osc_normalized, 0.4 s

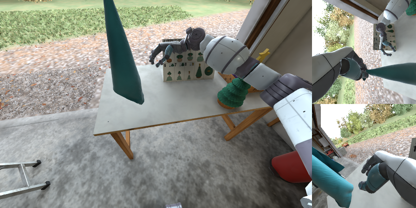R 807 -117 228, -40 72 -57, 87 49 1, 32, tips 21 31 153, 30 84 154, 6 84 154. L 704 51 561, 48 35 -80, -60 80 -1, 0, tips 25 -52 155, 32 -66 155, 10 -60 154. Base. Head -10 50. Camera 218 -14 564, 63 -11 -77, -18 -98 0

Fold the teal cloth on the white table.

[0.000, 0.000, 0.000, 0.000, 0.000, 0.000, 0.45, 0.000, 0.000, 0.000, 0.000, 0.000, 0.000, 0.000, 0.000, 0.000, -0.008, 0.001, -0.006, 0.045, -0.126, -0.310, 1.00, 0.000, 0.000, 0.000, 0.000, 0.000, 0.000, 0.000, 0.000, 0.000, 0.000, 0.000, 0.000, 0.000, 0.000]
